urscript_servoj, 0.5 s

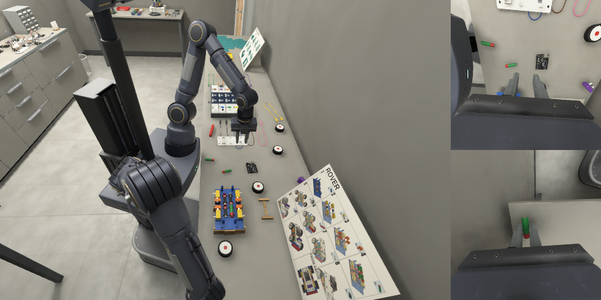R joints 12 40 -29 97 -12 26 -43, 437 -479 27, 7 -19 -98, -35 91 -21, 13. L joints 2 12 14 119 -27 57 -43, 362 190 191, 0 0 -100, 95 32 0, 30. Torso joints 524. Base. Camera 467 -528 853, -17 68 -71, 96 29 4
servoj([0.2096, 0.6983, -0.5072, 1.6989, -0.2150, 0.4503, -0.7534]) # right
rq_move(225) # right
servoj([0.0288, 0.2067, 0.2454, 2.0763, -0.4697, 0.9930, -0.7495]) # left
rq_move(186) # left
set_torso([0.524])
set_base([0.000, 0.000, 0.0000])

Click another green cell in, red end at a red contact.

servoj([0.0391, 0.5112, -0.4896, 1.8339, -0.3474, 0.5907, -0.8542]) # right
rq_move(255) # right
set_base([0.000, 0.000, -0.0003])
